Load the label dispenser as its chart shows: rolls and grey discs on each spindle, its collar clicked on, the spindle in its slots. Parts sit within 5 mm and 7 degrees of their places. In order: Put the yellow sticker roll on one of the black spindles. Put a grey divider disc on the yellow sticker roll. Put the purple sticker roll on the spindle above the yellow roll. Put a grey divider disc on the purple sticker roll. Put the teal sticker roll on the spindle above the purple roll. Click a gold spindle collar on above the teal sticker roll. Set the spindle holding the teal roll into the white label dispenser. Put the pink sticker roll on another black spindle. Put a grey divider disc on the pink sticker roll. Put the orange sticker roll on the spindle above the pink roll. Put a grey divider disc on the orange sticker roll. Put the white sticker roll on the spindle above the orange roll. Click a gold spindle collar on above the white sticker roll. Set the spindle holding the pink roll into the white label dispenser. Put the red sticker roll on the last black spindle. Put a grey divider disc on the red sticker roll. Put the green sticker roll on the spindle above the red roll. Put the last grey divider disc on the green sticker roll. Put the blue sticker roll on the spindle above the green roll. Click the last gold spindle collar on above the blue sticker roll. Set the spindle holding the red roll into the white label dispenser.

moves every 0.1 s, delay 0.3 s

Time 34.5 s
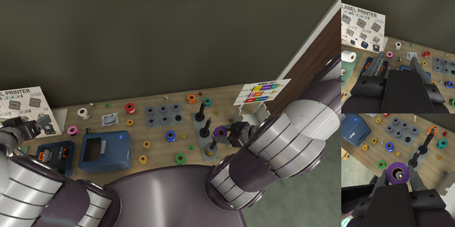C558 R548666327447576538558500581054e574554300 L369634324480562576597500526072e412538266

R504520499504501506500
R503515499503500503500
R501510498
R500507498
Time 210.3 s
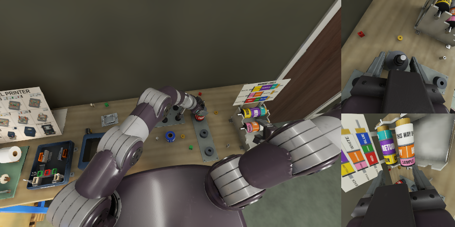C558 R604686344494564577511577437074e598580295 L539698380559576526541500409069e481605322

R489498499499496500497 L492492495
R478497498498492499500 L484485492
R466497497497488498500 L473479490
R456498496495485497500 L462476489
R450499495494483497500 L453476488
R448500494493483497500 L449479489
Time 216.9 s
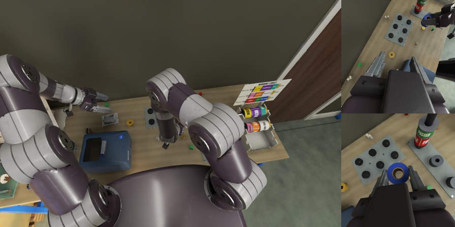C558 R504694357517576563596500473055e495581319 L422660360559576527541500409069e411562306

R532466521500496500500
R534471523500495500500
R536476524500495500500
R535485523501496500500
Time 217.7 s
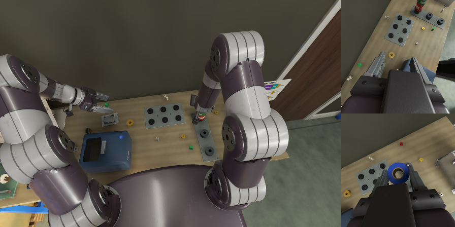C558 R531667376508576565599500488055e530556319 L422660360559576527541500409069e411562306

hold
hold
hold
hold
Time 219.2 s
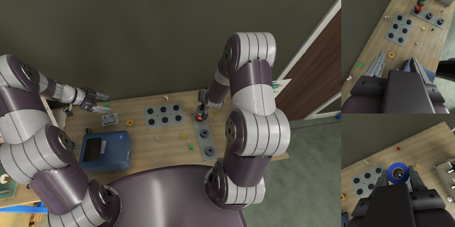C558 R539668382507576565599500490055e536558321 L422660360559576527541500409069e411562306

R500515496
R501511496
R501507497
R500505498
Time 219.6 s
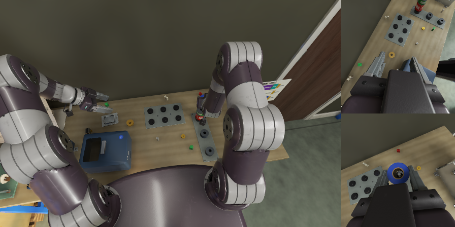C558 R539675382508568573600499490055e535569327 L422660360559576527541500409069e411562306

R500503501
R501503503
R501504502496500501500
R501505500492500501500
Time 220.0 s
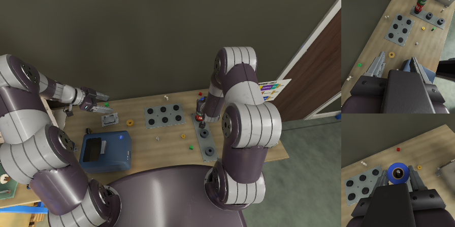C558 R539680381508567574600499490055e535573329 L422660360559576527541500409069e411562306

R501502499494500501500
hold
hold
R500499499
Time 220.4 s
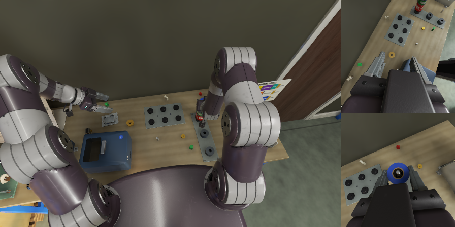C558 R539682382507571570600499490055e535573330 L422660360559576527541500409069e411562306

R500500499
R500505499499500500500
R500510499498500500500
R500512499497500500500
R500512499
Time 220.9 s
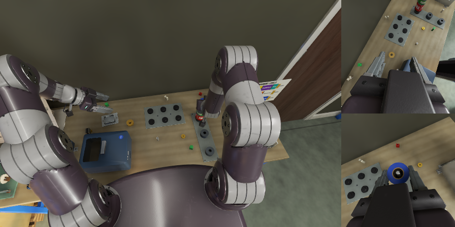C558 R539683382507572569600500490055e535572330 L422660360559576527541500409069e411562306

R500510499499500500500
R500508499500500500510
hold
hold
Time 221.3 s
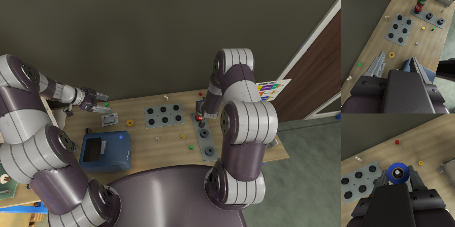C558 R539688382507575566600499490055e535576332 L422660360559576527541500409069e411562306

hold
hold
R501500499
hold
hold
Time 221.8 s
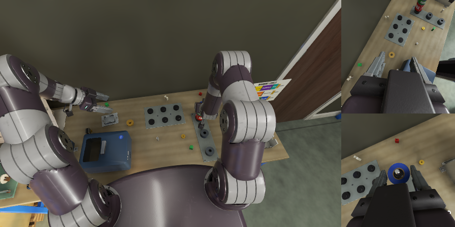C558 R539690382507575566600499490065e535578333 L422660360559576527541500409069e411562306

hold
R499492492
R497485484500499500494
R489478476500495500500
R479475472500489500500
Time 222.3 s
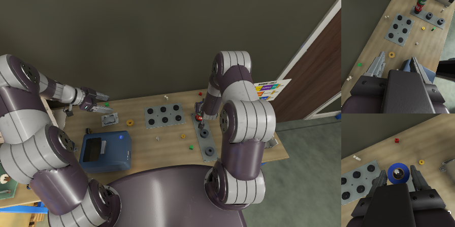C558 R539691382507575566600499490065e535578333 L422660360559576527541500409069e411562306

R465482476500484500500
R454491482500482500500
R448498489499481500500
R445503493499480501500
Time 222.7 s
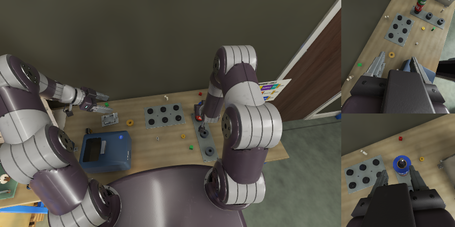C558 R535683374503575566600499496059e533569327 L422660360559576527541500409069e411562306

R444507496500480501500
R444509497500480501500
R445511498500480501500
R446512499500480501500
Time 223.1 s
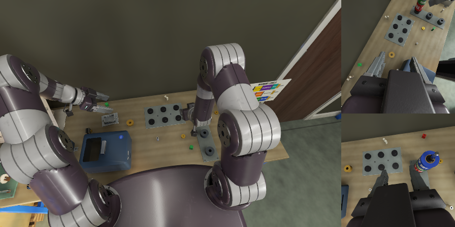C558 R512681367484576564597499526059e523568324 L422660360559576527541500409069e411562306

R446513500500481501500
R446514501499481500500
R447515502499480500500
R448516501500480501500
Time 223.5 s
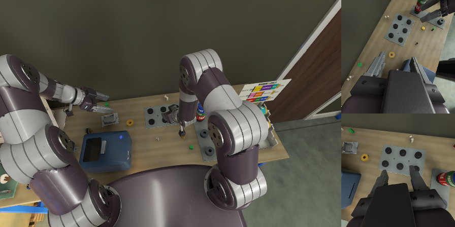C558 R491685366468575557587499549059e512573325 L422660360559576527541500409069e411562306

R449517501500480501500
R449518502500480501500
R452519503500481501500
R457519502500482501500
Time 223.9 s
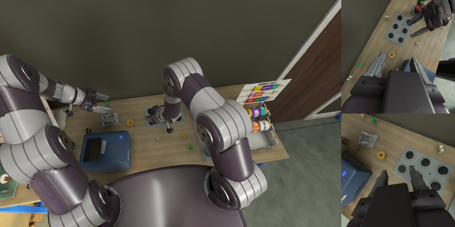C558 R464693367452576544567499574059e502581326 L422660360559576527542500409069e411562306

R469515502500487501500
R480510501500491500500
R491505500500495500500
hold
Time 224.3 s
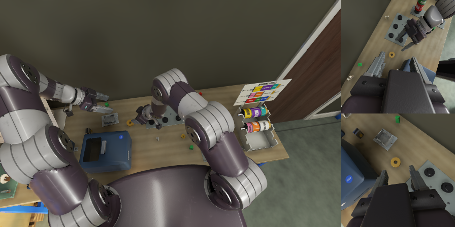C558 R443701368441576529543500590059e494594329 L422660360559576527542500409069e411562306

hold
hold
hold
R497507502
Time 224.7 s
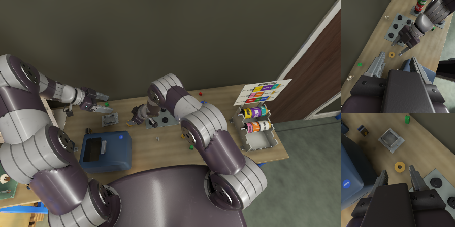C558 R438704369439576523536500593059e492598330 L422660360559576527541500409069e411562306

R493516504
R489524505
R487530506
R488528505
